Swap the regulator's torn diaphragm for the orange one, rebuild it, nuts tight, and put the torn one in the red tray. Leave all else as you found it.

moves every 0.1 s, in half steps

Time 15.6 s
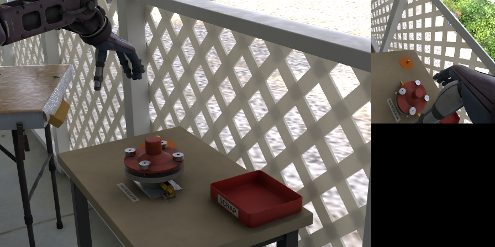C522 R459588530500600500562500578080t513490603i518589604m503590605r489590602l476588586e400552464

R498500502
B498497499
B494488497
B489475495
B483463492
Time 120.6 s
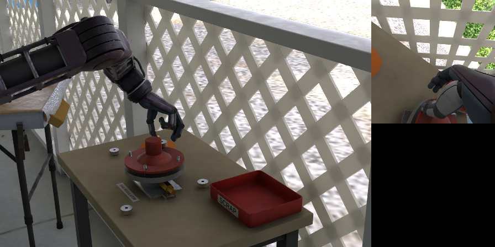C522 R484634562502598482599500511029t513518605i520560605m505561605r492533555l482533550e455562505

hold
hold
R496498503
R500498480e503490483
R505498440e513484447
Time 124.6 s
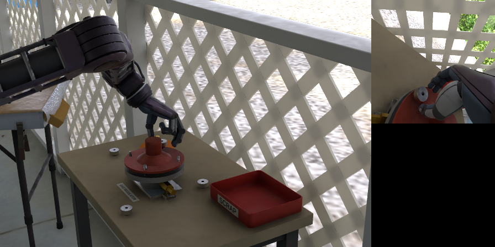C522 R482634552503599483599499511031t514516604i520560605m505560605r492533555l482533550e457560495

R458498557t498502500e482498556
R490500577e482512568
R525498560
R543500504
R538498444
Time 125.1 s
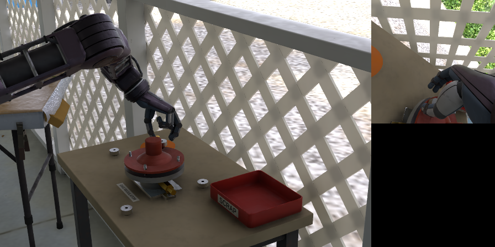C522 R483634562503598482599499511029t512518604i520560605m505561605r492533555l482533550e455561504

R511498429t501500500
R486498456t496504500
R476500500t498507499
R476500527t499502500
R487500527
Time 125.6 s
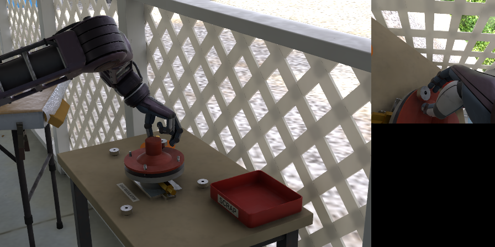C522 R482634555503598483599499511028t512519604i520560605m505560605r492533555l482533550e457561498

R495498515t501499500e494496513
hold
hold
hold
R496500501t500505500i500495500m500495500
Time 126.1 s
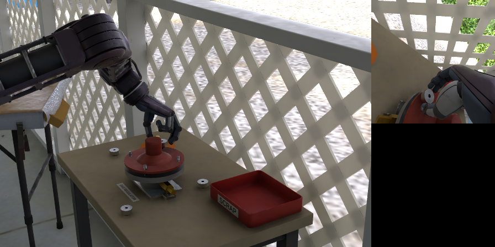C522 R481634557503598483599499511029t513518604i520560605m505560605r492533555l482533550e456560500

R496502501
R498502500i500495500m500495500
R498500500i500495500m500495500
Rt500499500i500500499m500495500
Rt500501500i500499500m500499500
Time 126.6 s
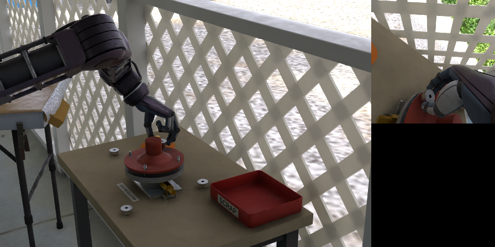C522 R481634557503598483599499511021t513520605i520555605m505554606r492533555l482533550e456560500

Rt500507498i500498499m500499498
Rt501513497i499495499m500497498r500500498l500500498
Rt501508498i499497499m500498499
Rt501507499i499496499m500496499r500500497l500500498
Rt501507499l500500498
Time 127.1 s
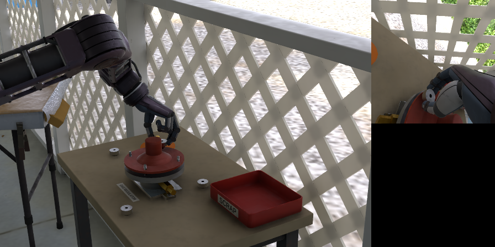C522 R481634557503598483599499511020t513522604i520555605m506555605r492533553l482533548e456560500

Rr500500498
Rt501508498r500500498l500500498
Ri500495499r500500498
Rt501509498r500500498l500501498
R498498500500492500500r500500498
R496498501500478500500m499495498r500501498l500501498
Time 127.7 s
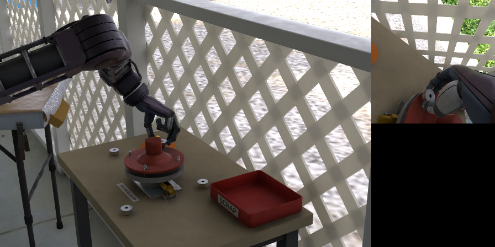C522 R481634557503598483599499514019t513522604i520554605m506554605r492533549l482534544e456560500

R496498499500466500500
R496500499500460500500i499496499
R498498498500468500500
R498494500r499501499l500501499e508510478
R498492500e506512489
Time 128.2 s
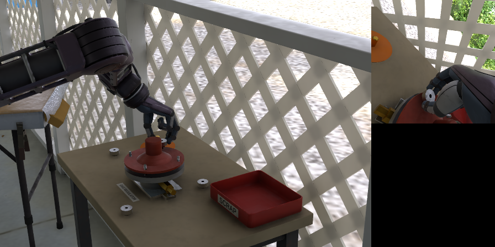C522 R481634557507598484593500537019t513522604i520554605m505554605r492535548l482535543e458561494

R498490500
R496488501500500500500
R496486499t500510498m500496499r500501499
R498486498
hold
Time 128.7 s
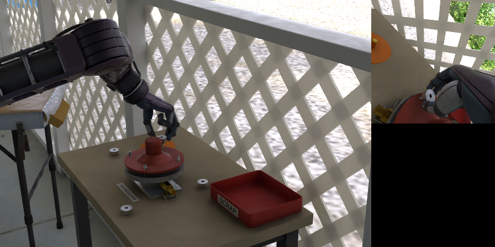C522 R481631557507598484593500537019t513523605i520554605m505554605r491536547l482536542e458561492

R498496500
hold
hold
R500490510500498500500
R502484522500496500500
R507494548500492500500
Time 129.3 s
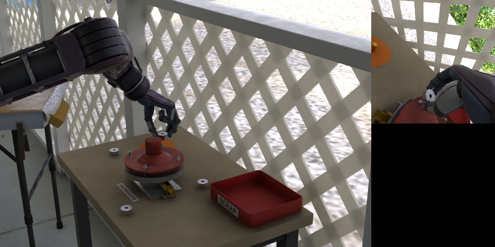C522 R482630559507598484592500538019t512523605i520554605m505555605r491536547l482536542e458560493

R510518567500490500500
R512548577500486500500
R513570571500486498500t501510497i499494498m500495498e495566560
R507576550500486498500t501511497m500494498
R503574528502490498500
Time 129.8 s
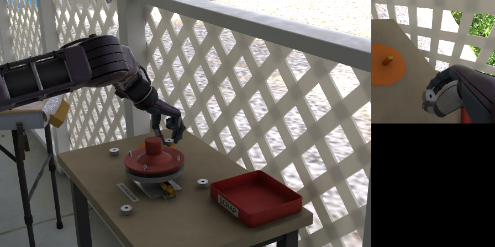C522 R485643574508598484588500547019t512523604i520554605m505554605r491536547l482536542e456571507

R500558510502494500500
R498544502
R498530500
R498524500
hold
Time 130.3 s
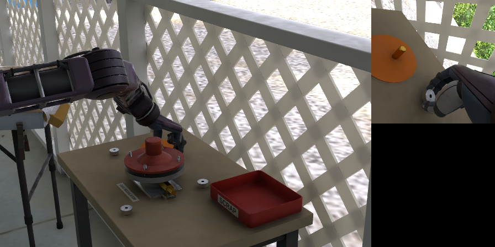C522 R485652575508598484587500549018t512523604i520554605m505554605r491536547l482536542e456578509

hold
hold
Rt501506499i499497499m500497499
Rt499500500i500499500m500499500
Rt500498500i500502500m500502500
Rt500496500i500504500m500505500
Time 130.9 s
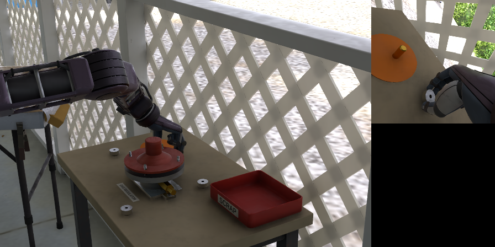C522 R485652575509598485587500549021t512521605i520554605m505555606r491536547l482536542e456579509

Rt500493500i500509500m500509500r500500501l500500501
Rr500499505l501498503
Rt500497500i500505500r500499504l501498505
Rl500499503
Rr500498503l500499504
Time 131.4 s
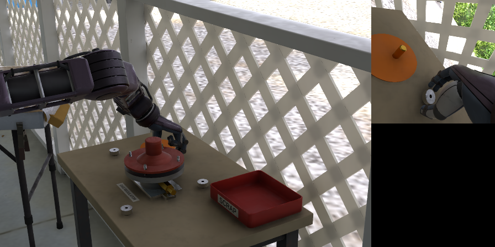C522 R485652575509598485587500549036t512515605i520563605m505563606r491535551l482534546e456579509

Rr500498503l500499503
hold
Rr500500502
hold
hold
R498482500t501493500i500508500m500507500r500501501
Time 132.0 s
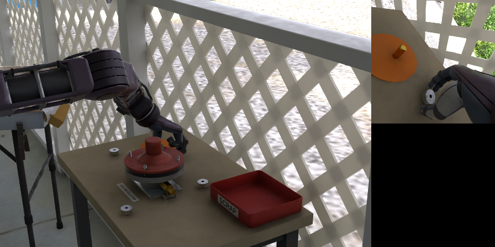C522 R485652575509598485587500549036t512515605i520563605m505564606r492533555l482533549e456579509

R498460498
R495432493504500501500t500494500i500506500l500500501e506458477
R493416485507502503500e507446462
R490404469509504504500e510442445
R487404454509504504500e512444431
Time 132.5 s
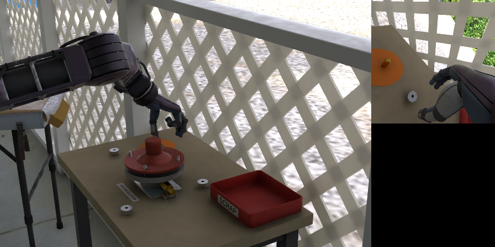C522 R484635572507599489588499548049t513508605i520570605m505570606r492534555l482533550e458569503

R482414434509504504500
R477426419509502506500
R475444407509502506500
R474458401509504506500
R475482407507504505500
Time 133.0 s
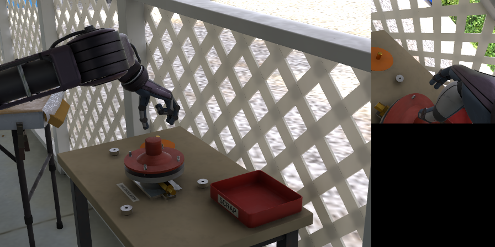C522 R479620551502600497589499545049t512508605i520570605m505570606r492534555l482533550e460562478

R477502419505504505500e497514409
R484526448503502504500e498516443
R491540473
R497542492500500500500
R498536498
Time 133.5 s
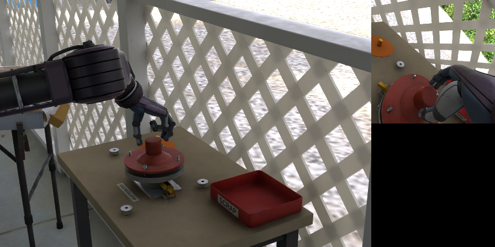C522 R477627542501600500590500544049t512508605i520570605m505570606r492534555l482533550e460566466

R498520500
R498508500
hold
hold
R500498502t500506500i500495500m500495500
hold
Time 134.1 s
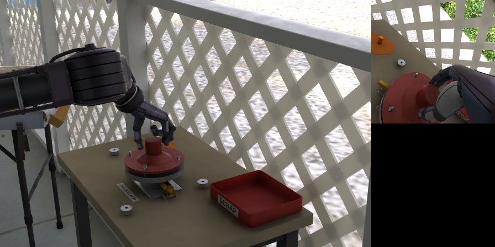C522 R477629542501600500590500544045t512511605i520568605m505568606r492534555l482533550e460567466

R500498502t500506500i500495500m500495500
Rt500505500i500495500m500494500
Rt500504500i500495500m500494500
Rt500499500i500495500m500494500
Ri500495500m500494499
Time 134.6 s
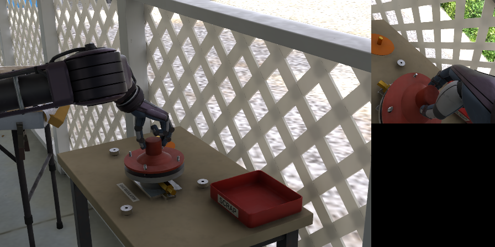C522 R477629542501600500590500544034t512514605i520561605m505561606r492534555l482533550e460567466

Rt500504499i500499500m500498499
Rt501513498i499497499m500496498r500500499l501500498
Rt501520496i499495499m500494498r500500497
Rt502520495i499492498m500491497
Ri499491498m500490497l501500498
Rt501516496i499492498m500491497r500500498l501500498
Rt500513498i499494499m500492498r500500498
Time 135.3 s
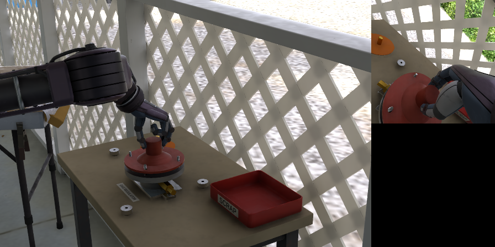C522 R477629542501600500590500544031t513517604i520560605m505561605r492534552l483533547e460567466

Rr500500498l500500498
R498490500r500500498l500500498
R498476500r500500498
R498458500
R496446501t500515496i500493498r500501498l500501498
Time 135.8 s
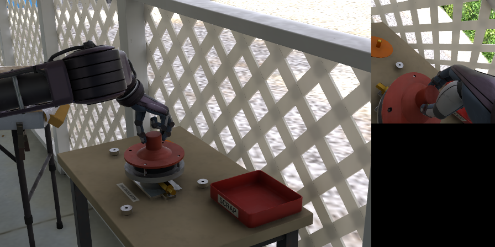C522 R477624542500600500590500544031t513516605i520561605m505561606r492533550l482533545e460566466

R496438499t500517496i499492499m500491497
R497436496t501519495i499491498m500490496e492474487
R503434481r500501499l500501499e489478474
R510432457e486492448
R517434428i499492498m499490497e481510420
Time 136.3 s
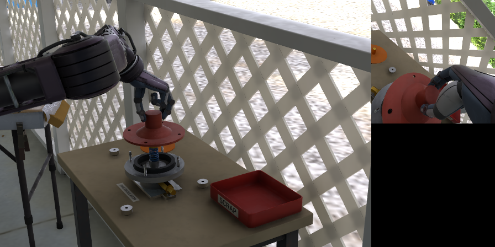C522 R479609537501600500590500544031t512517605i520560605m506560605r492535548l482534543e458561460

R523440404e476528405
R527458391r499501499l500501500e471544400
R529482385e467564400
R528514389
R526546400
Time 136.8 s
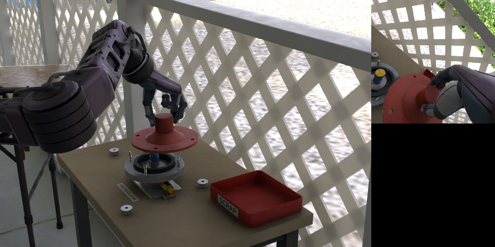C522 R486605511500600500590500544031t512517605i520560605m505560605r491536547l482535543e451573437

R522576419
R515598438
R508614458
R505618473
R503612485
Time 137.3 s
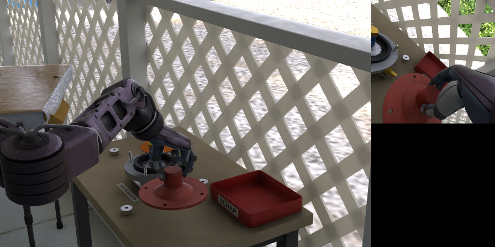C522 R489630499500600500590500544031t512517604i520560605m505560605r491536547l482535543e443588426

R501598492e497500494
R498574498e504492501
R498550500e505492505
R498528502e505496503
hold
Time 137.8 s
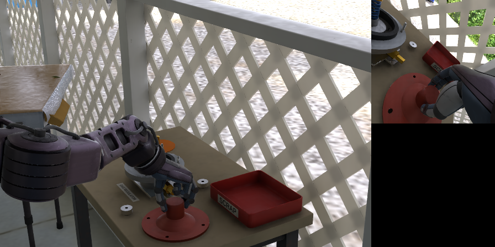C522 R490645498501600500590500544031t512517604i520560605m505560605r491536547l482535543e443587426

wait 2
R498500500t500509498i500496499m500495498
Rt499500500i500499500m500499500
Rt500498500i500502500m500502500
Rt500496500i500504500m500504500
Rt500491500i500510500m500510500r500500501l500500501
Rr501497503l500498504
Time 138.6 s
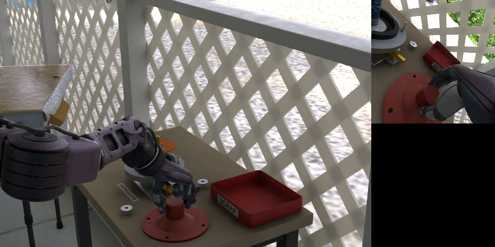C522 R490645498501600500590500544044t512510605i520567605m505568606r491536547l481535543e443587426

Rt500495500i500506500r500498505l500499503
Rm501501500r500499503l501498505
Rr500500502l500500503
Rt500501500r500501503l500500501
Rl500500501
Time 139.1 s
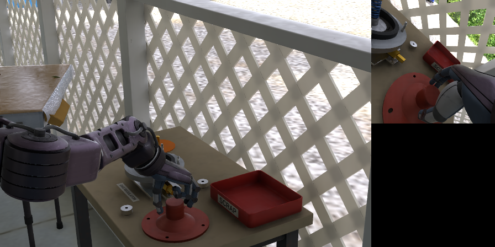C522 R490645498501600500590500544050t512508605i520571605m506570606r492534553l481534548e443587426

Rr500501503
Rr500500502
Rl501500501
hold
R498498502
R501498504l500499501
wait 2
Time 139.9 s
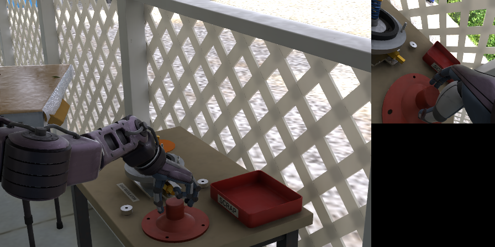C522 R490645498501600500590500544050t512508605i520571605m506570606r492534555l482533550e444587426

hold
R498482500t500505500i500495500m500495500
R498464502
R496450511500496500500i500495500m500494500
R490448524500490500500t500504500i500496500
R485448550500482500500i500498500m500498499
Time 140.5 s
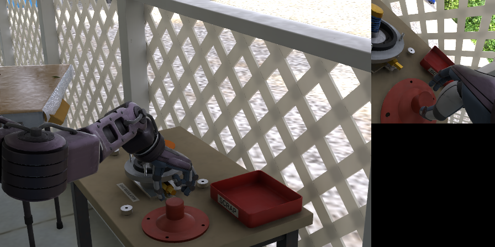C522 R489637500501600500589500547039t512513605i520565605m506564606r492534555l482532550e443586426

R479448573500478500500t501509499i499495500m500495499r500500499l500501498
R474452592500474500500t500502500i500498500m500498500r500499500l501500500
R472456601500472500500i500499500m499500500
R468462604500472500500t500497500i500501500m500502500r500500501l500500501
R469466605500472500500
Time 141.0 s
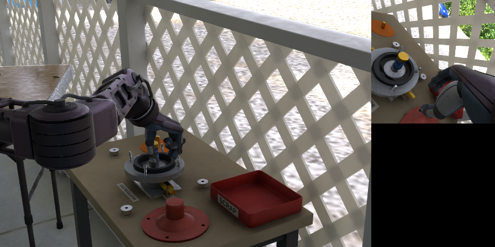C522 R484626520501600500577500564033t513517604i520562605m505562605r492534555l482533550e453579439

R468476604500474500500e535462579
R472486599500474500500e529462582
R476504580500478500500e522480563
R482522556500482500500e515494548
R489540528
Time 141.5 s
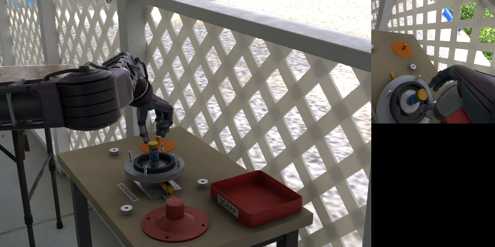C522 R478625541500600499563500578035t513515604i520563605m506563605r492534556l482533550e459573456

R496550511502496500500
R498546500
R498534500
R498518500500500500500
hold
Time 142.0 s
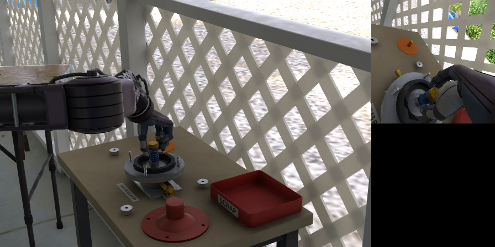C522 R477634543500600500561500579035t513515604i520563605m506563605r492534556l482533550e460576458

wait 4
R496498499
hold
hold
hold
Rt500505500i500495500m500495500
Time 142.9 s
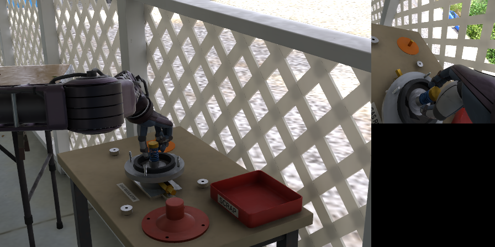C522 R477634542500600500561500579035t513515604i520563605m506563605r492534556l482533550e460576458

hold
Rt500505500i500495500
Rt500504500i500495500m500495500
Rt500503500i500495500m500495500
Rt500503500i500495500
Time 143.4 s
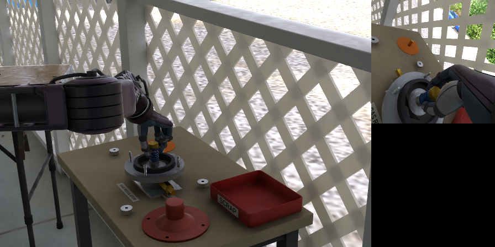C522 R477634542500600500561500579021t513522604i520555605m506556605r492534556l482533550e460576458

Rt500504500i500495500m500495500
Ri500495500m500495500
Rt499500500i500499500m500499500
Rt500505499i499498499m500499499r500500499l501500499
Rt501510497i499496498m499497498r500500497l501500498
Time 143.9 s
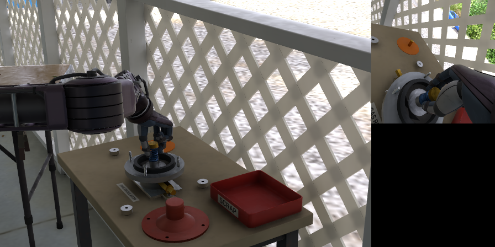C522 R477634542500600500561500579018t512522605i520552606m506553605r492534556l482533550e460576458

Rt501513496i499495498m499495498
Rl501500498
Ri499493498m500494498r500500498l500500498
Rr500500498
Rr500500498l500500498
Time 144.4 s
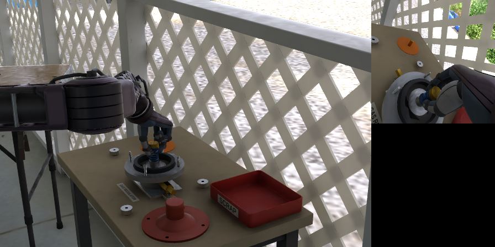C522 R477634542500600500561500579015t513524604i520552605m505552605r492534552l482533547e460576458

Rr500500498
hold
R498490500r500500498l500501498
R498474500
R495462507
R491460518r500501498l500501499
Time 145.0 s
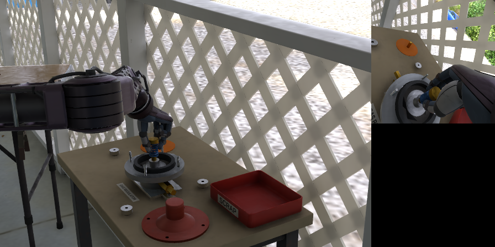C522 R477630543500600500561500579015t513524604i520552605m505552605r492534549l482534544e460575458

R485470537
R477482561
R469498583e511482583
R461516599e509488604
R460532603r499501499l500500499e504498611
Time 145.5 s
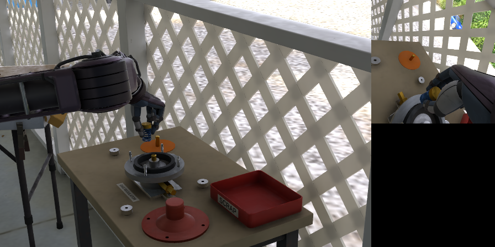C522 R472628558500600500561500579015t512524604i520552605m505552605r492535548l482535543e462571473

R460548601
R465560586
R472570568
R482570544
R488564525
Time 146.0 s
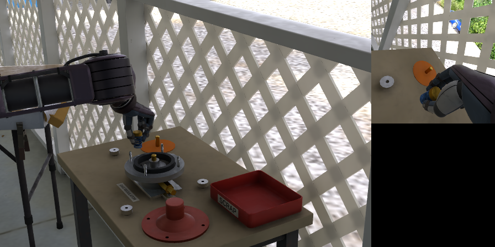C522 R465642577500600499561500579015t512524604i520552605m505552605r491535547l481535543e461577494

R494550509
R498536502e498516511
R498522500
hold
hold
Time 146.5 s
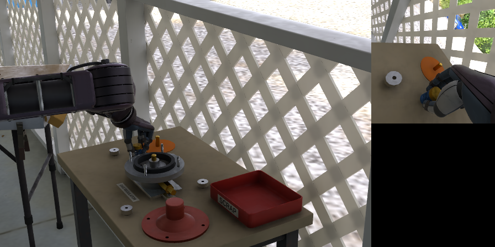C522 R464650578500600500561500579015t512524604i520551605m505552605r491535547l481535543e461582497

hold
Rt501506499i500497499m500497499
Rt499500500i500499500m500499500
Rt500498500i500502500m500502500
Rt500496500i500504500m500505500
Rt500491500i500512500m500511500r500500501l500500501
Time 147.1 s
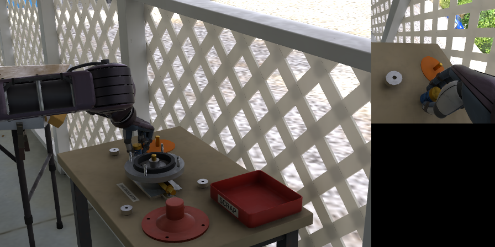C522 R464651578500600500561500579021t512521604i520554605m505555605r491535547l481535543e461582497

R498500500m500510500r500499505l501499504
Rt500496500i500507500m500506500r500499504l500499503
Rl501499505
Rr501498503
Rl501499503
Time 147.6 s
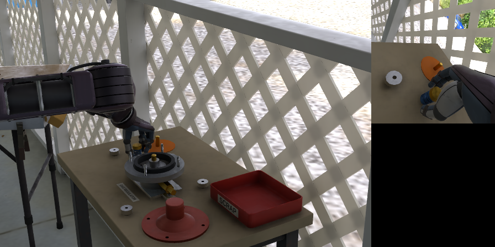C522 R464651578500600500561500579035t512515604i520563605m505563605r492533552l482533548e461582497

Rr500499503l500499502
Rl500500501
Rl500500501
Rr500501501
hold
R498496498t501505500i500495500m500496500r500501501
R498482498t501504500i500498500m500498500
R498464500i500496500m500496500
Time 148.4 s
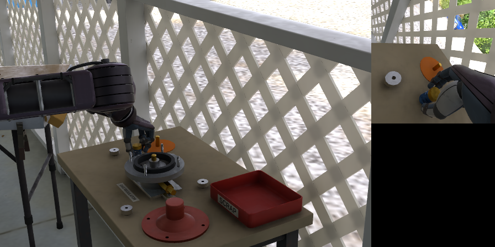C522 R464649578500600500561500579029t513519604i520560605m505561605r492534555l482533550e461581497

R498448500500498500500t500503500
R499438494500496500500t500501500
R507434472500492500500t500503500i500498500m500498500
R516434446500486500500t500500501i499500500m501500500
R526444422500480500500t500499500i500501500m500501500e508470403
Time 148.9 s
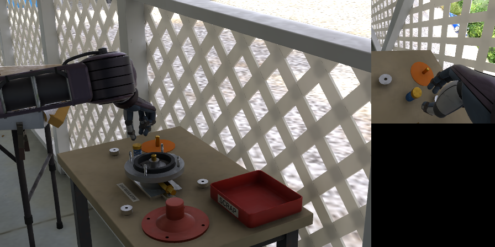C522 R467635572500600500556500583025t513521605i520558605m505558605r492534555l482533550e462574489

R532452407500478500500t500499500i500501500m500501500e504478389
R534464398500478500500e497490387
R534474396498478500500
R531488405498480500500
R527502416498482500500
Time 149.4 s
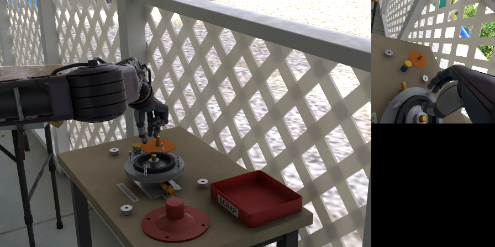C522 R475628548500600500540500591026t513520604i520559605m505559605r492534555l482533550e461572463

R520522443500488500500
R511538470500492500500
R502542491
R498538500
R498522502
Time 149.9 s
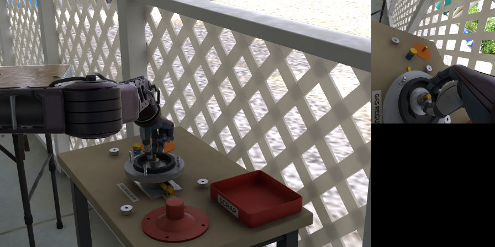C522 R477636542500600500536500593026t513520604i520559605m505559605r492534555l482533550e460577456

hold
R498500500
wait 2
Rt500505500i500495500m500495500
hold
Rt500505500i500495500m500495500
